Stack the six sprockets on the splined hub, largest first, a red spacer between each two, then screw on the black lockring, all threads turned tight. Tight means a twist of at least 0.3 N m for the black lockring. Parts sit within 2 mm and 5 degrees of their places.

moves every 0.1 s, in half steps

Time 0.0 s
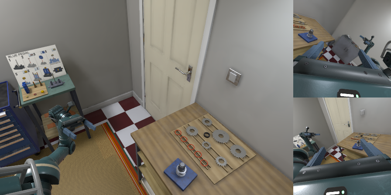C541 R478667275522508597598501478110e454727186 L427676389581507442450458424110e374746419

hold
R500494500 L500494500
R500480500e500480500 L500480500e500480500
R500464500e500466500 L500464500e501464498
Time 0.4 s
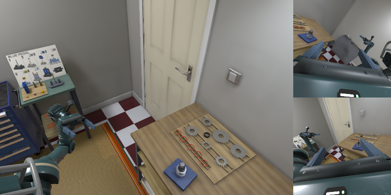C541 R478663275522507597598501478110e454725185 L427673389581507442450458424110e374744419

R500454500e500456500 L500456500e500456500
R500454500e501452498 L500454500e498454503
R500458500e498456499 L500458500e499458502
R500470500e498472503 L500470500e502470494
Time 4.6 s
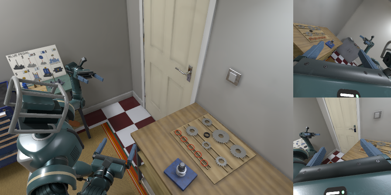C541 R472653363524508597597501476110e446714273 L423662478580507440448458425110e371732508

B510540499
B510540498
B510540498
B510540499
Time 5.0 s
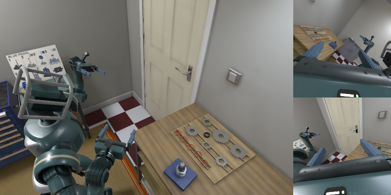C541 R470653380524508597597501476110e445714291 L423662496580507440448458426110e371732527

B510539499
B510539498
B509539498
B509538499
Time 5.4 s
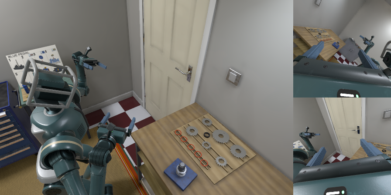C541 R470653398525508597597501475110e443714309 L422662513579507440447458426110e370732544

B509537499
B509536499
B509535499
B509535499
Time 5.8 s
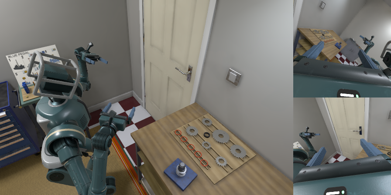C541 R469653414525507597597501475110e442714325 L422662530579507439447458426110e370732561

B509533499
B508532498
B508531498
B508531499
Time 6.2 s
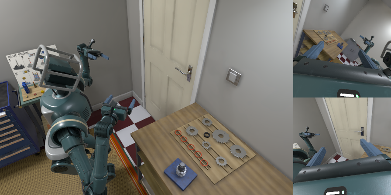C541 R468653428525507596597501474110e441714340 L422662544579507439447458426110e370732576

B507529500
B506527499
B506526499
B506524499
